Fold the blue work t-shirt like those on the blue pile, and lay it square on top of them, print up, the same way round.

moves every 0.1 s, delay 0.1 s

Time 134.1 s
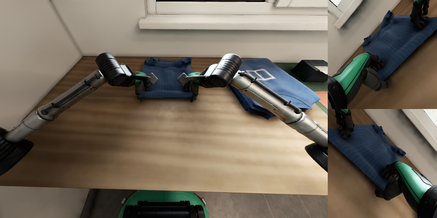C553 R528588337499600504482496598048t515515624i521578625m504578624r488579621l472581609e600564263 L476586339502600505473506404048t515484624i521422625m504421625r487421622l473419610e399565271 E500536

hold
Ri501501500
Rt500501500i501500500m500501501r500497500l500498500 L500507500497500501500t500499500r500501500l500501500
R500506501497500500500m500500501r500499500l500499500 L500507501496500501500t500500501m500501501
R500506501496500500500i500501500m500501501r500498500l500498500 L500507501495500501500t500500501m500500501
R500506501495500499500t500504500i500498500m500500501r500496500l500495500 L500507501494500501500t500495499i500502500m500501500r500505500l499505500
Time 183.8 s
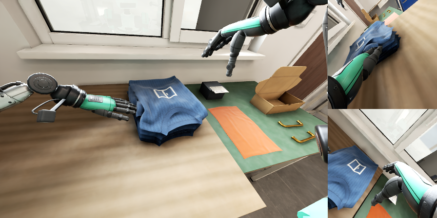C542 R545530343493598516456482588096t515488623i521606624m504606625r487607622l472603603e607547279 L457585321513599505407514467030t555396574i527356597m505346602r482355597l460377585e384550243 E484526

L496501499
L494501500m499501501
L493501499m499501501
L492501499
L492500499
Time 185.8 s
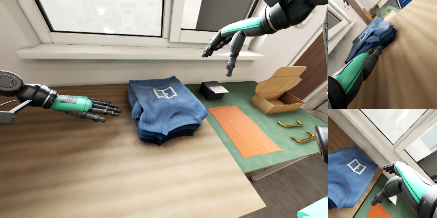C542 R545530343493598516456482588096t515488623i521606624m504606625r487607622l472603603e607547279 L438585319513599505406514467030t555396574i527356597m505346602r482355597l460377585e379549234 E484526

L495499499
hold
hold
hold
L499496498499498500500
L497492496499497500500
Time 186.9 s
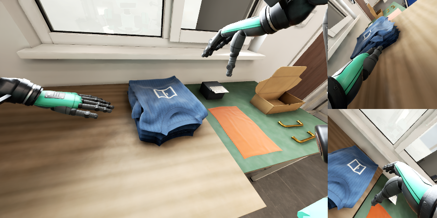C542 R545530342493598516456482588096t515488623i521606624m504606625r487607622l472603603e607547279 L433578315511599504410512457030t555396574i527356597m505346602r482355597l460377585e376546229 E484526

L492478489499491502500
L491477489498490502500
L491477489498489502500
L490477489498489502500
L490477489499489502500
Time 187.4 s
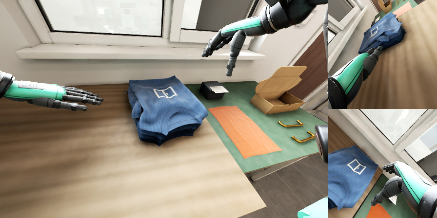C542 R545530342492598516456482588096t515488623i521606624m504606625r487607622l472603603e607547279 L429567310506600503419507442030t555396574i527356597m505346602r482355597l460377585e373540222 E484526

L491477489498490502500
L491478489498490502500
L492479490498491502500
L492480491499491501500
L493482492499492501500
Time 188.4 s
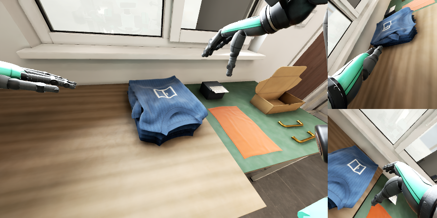C542 R545530342493598516456482588096t515488623i521606624m504606625r487607622l472603603e607547279 L421550301500600500438500422030t555396574i527356597m505346602r482355597l460377585e372534213 E484526

hold
hold
Lt503502501i499502502m500501500
Lt519519511i498510510m500507506r501502502
Lt522548530i496518517m499517514r502511510l502503504
Lt501576544i496527521m499531517r504524519l505507508
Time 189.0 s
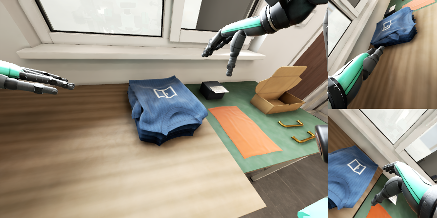C542 R545530342493598516456482588096t515488623i521606624m504606625r487607622l472603603e607547279 L421550301500600500438500421033t566405580i526362603m505352609r483356599l460377585e372534214 E484526

Lt457591541i496527518m499539514r504531520l509513513
Lt444573523r503521512l509515513
Lt453544505i499511505r502516507
Lt477520497l503507505
Lt490508498
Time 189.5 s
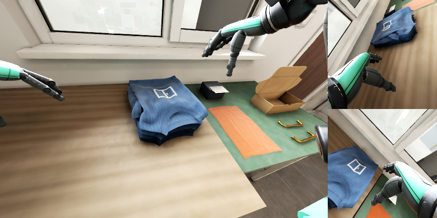C542 R545530342493598516456482588096t515488623i521606624m504606625r487607622l472603603e607547279 L421550301500600500438500422096t522507625i521393624m504393625r487389621l471394601e372534214 E484526

Ll501501501
Lr500501500
hold
hold
hold
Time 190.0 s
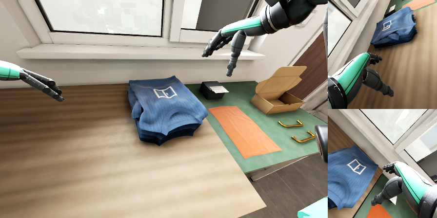C542 R545530342493598516456482588096t515488623i521606624m504606625r487607622l472603603e607547279 L421550301500600500438500422096t516512623i521394624m504393625r488393622l472395602e372534214 E484526

hold
hold
hold
hold
hold
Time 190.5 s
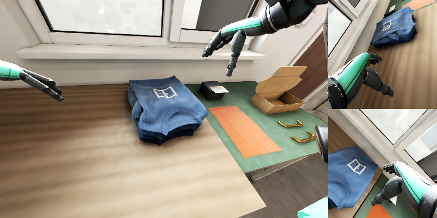C542 R545530342493598516456482588096t515488623i521606624m504606625r487607622l472603603e607547279 L421550301500600500438500422096t516512623i521394624m504393625r488393622l472395602e372534214 E484526

done
